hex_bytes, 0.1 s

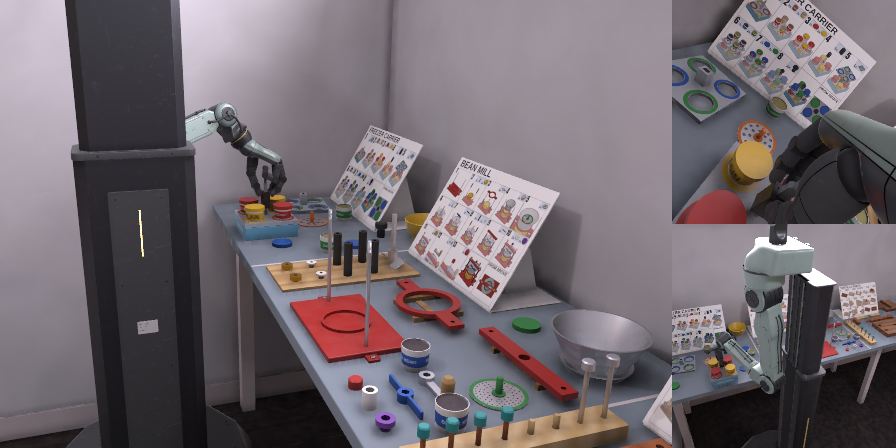R -202 472 1890, 3 100 -1, 94 -2 33, 17, tips 19 37 148, 31 73 150, 8 73 150, -13 51 68. Base. Camera 600, 1 29 96, 100 -2 0

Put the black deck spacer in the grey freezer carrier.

8067FC856800800800FAF800800800800800800800800800800800800800800800
